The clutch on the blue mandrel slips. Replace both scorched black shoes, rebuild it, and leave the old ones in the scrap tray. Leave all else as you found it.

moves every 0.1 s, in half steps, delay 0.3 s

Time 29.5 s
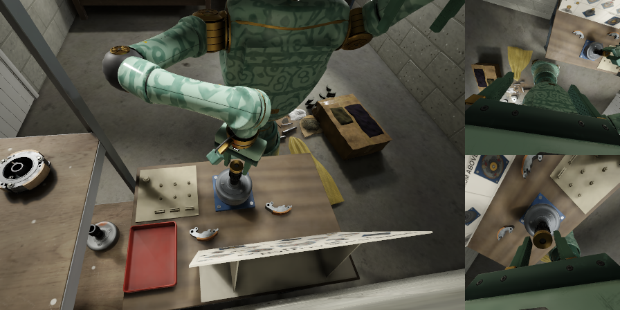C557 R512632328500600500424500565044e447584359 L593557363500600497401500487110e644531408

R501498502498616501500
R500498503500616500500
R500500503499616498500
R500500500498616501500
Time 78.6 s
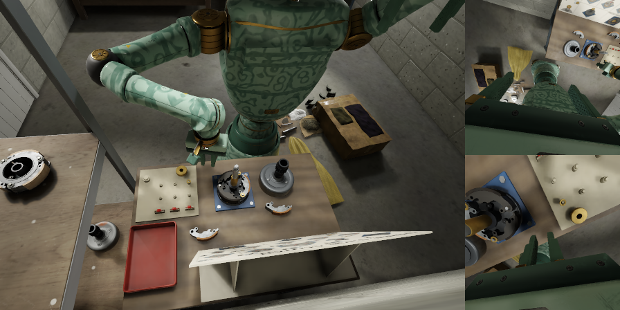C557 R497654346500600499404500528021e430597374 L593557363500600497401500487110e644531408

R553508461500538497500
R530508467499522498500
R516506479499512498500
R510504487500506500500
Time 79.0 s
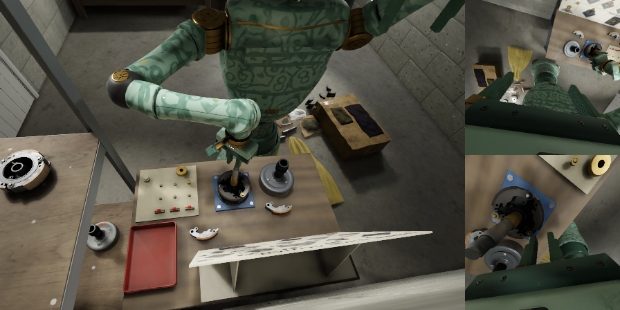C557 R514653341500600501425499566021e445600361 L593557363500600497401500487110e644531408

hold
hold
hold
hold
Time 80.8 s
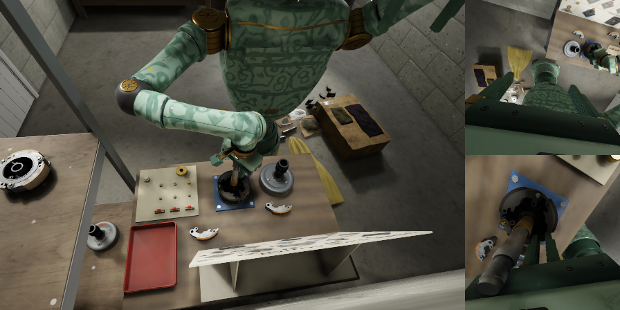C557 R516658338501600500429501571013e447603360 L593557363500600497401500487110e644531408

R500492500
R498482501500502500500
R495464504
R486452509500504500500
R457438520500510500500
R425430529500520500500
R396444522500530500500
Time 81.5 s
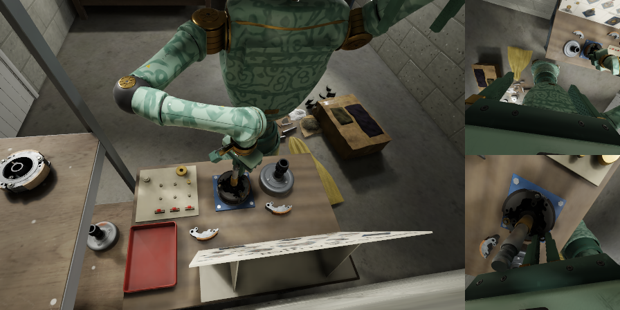C557 R515652339501600500431501572013e445600360 L593557363500600497401500487110e644531408

R380470504501536502500
R387516472503536503500
R405556446503534503500
R429584434501528502500
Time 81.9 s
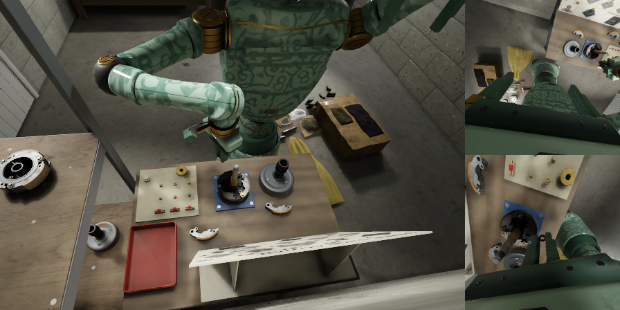C557 R496641342501600499445502584013e430595373 L593557364500600497401500487110e644531408

R449586433498524501500
R468572446498516501500
R482552463498510501500
R489532478
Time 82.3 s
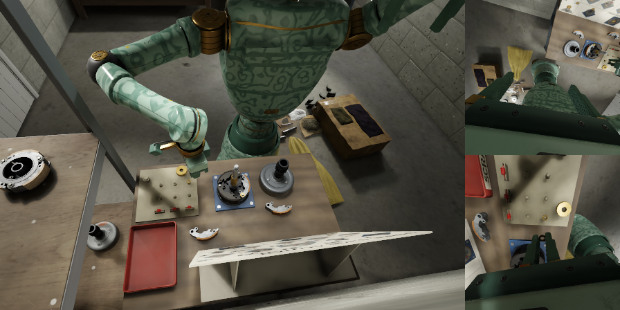C557 R481655329501600501464500593013e427600378 L593557363500600497401500487110e644531408

R494518487498502501500
R498508494
hold
hold
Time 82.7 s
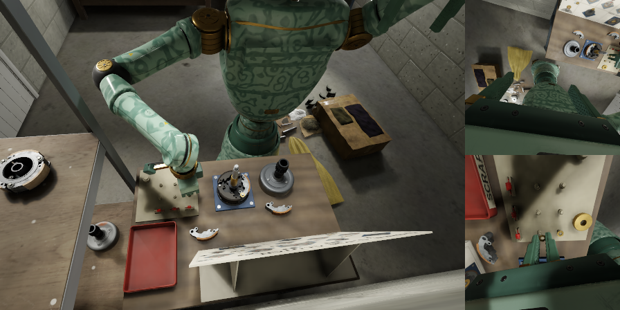C557 R478663324500600500468500595013e428603376 L593557363500600497401500487110e644531408

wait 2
R502508499
R502514496499500498500
R502516496
R502510499
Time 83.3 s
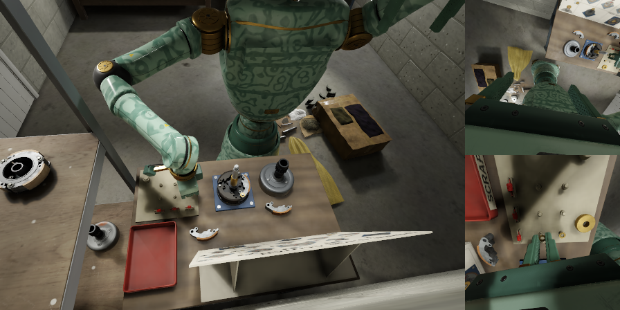C557 R478664323500600500469500595013e429603376 L593557363500600497401500487110e644531408

hold
hold
R500500500500500500514
R500500500500500500508
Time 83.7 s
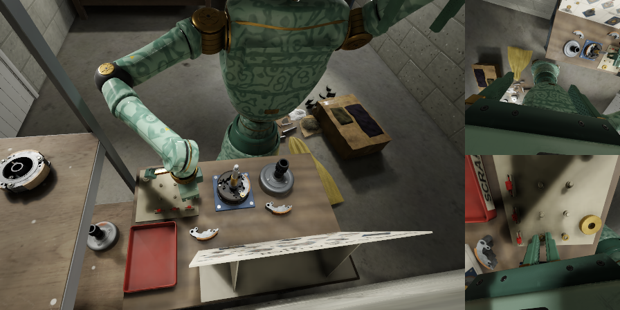C557 R478666322501600499469501595013e429604376 L593557363500600497401500487110e644531408

hold
R500500503
R500496503
R500478503
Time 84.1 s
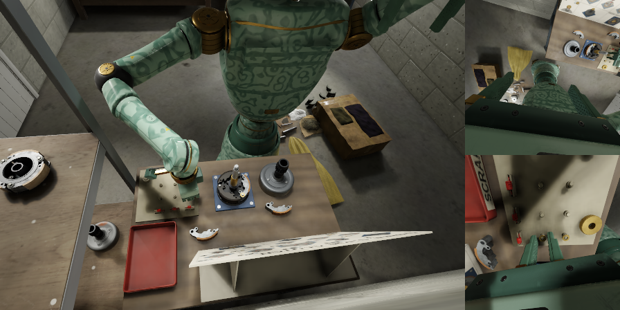C557 R478666322501600499469501595021e429604376 L593557363500600497401500487110e644531408

R498456504
R497426515498500501500
R498404525498498504505
R500386534500496506500e488448513
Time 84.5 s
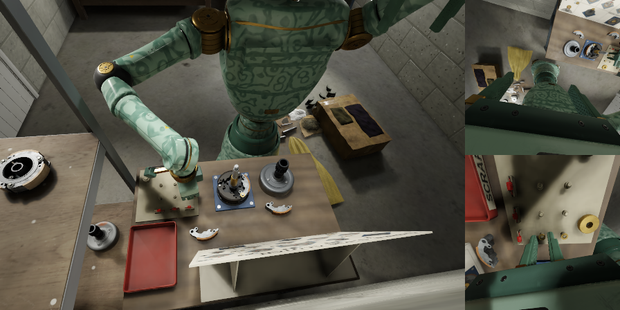C557 R478662323501600499469501595021e428603376 L593557363500600497401500487110e644531408

R504378539498494507500
R510374543498492510500
R521380547497488515500
R545394551492480522500
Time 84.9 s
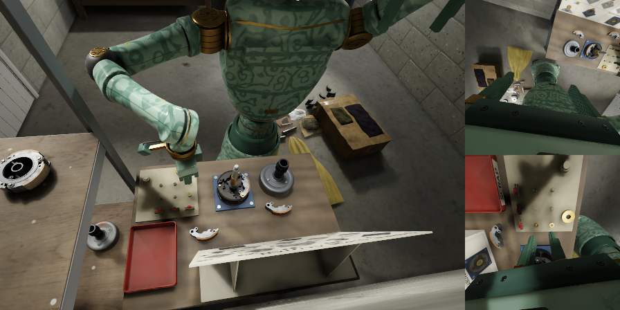C557 R478640329497600497466502594026e426593379 L593557363500600497401500487110e644531408

R569418551489474530500
R587480542486472533500e569442436 Le500502500
R590548523485474531500e582474426
R574596504488480523500e577514430
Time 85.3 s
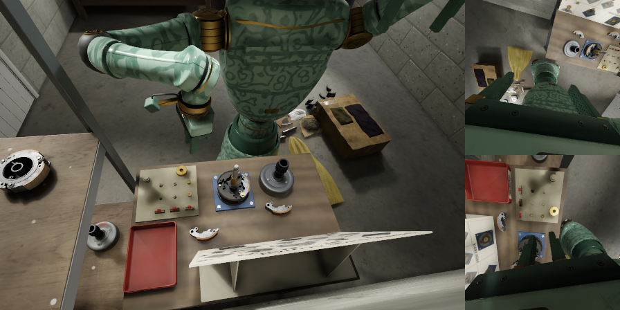C557 R486619340483598490454501589026e431581374 L593557363500600497401500487110e644531408

R555614488492486512500e566532445
R540618482495490507500
R530606483495494504500
R522584486497496503500
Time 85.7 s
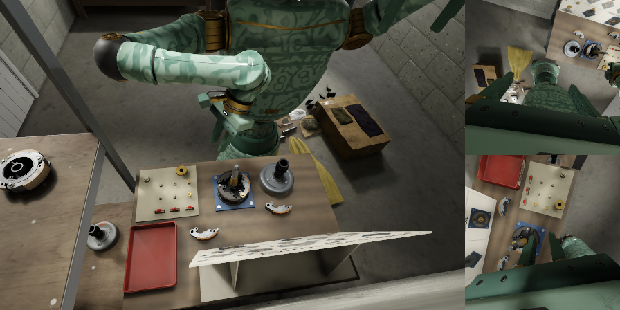C557 R501634341468592478442500581026e447580360 L593557363500600497401500487110e644531408

R515560490e520528486
R509536492e508510494
R505520496499498498500e506500498
hold
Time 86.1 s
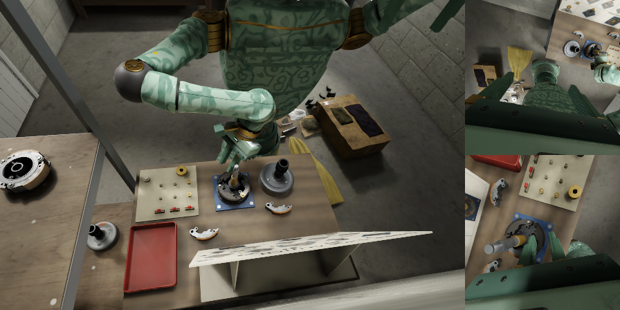C557 R506652338467591475440499580026e453589355 L593557363500600497401500487110e644531408

hold
hold
R500500500
hold
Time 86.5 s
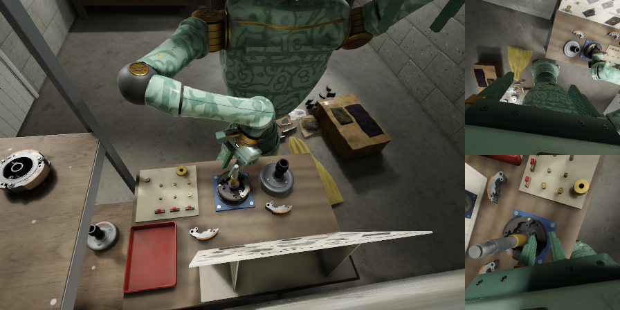C557 R507655337467591475439500579026e454589355 L593557363500600497401500487110e644531408

hold
R500510500
R500520497499502498500
R500524497
R500520500
R500516500500500500500
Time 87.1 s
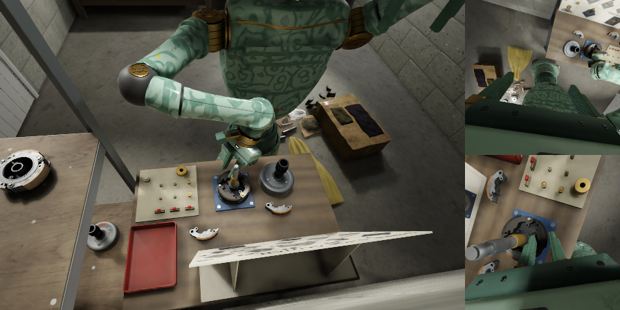C557 R507657337468591474439501580026e454590355 L593557363500600497401500487110e644531408

R500512500e503500497
hold
hold
hold
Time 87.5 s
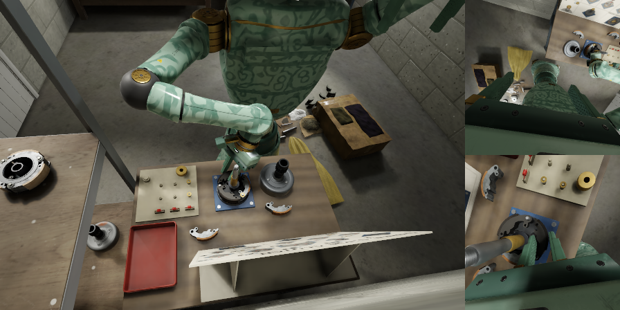C557 R507661337468591475440501580026e455592354 L593557363500600497401500487110e644531408

R500498503500500500474
hold
hold
R500500500
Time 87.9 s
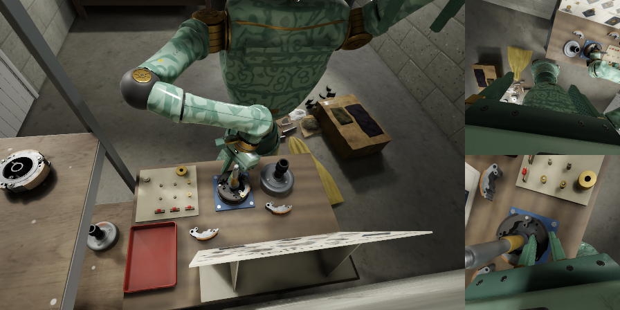C557 R507661337468591475440501580023e455592354 L593557363500600497401500487110e644531408

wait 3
R500488500
R500474500
R500466500
R500466503
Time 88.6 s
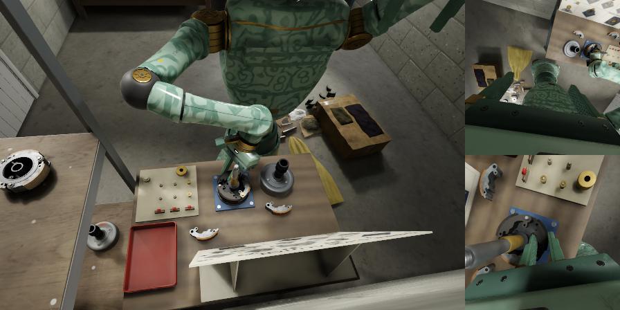C557 R507660337468591475440501580023e455592354 L593557363500600497401500487110e644531408

R495464507
R488462510500502500500
R472450500500506500500
R455436483500512500500
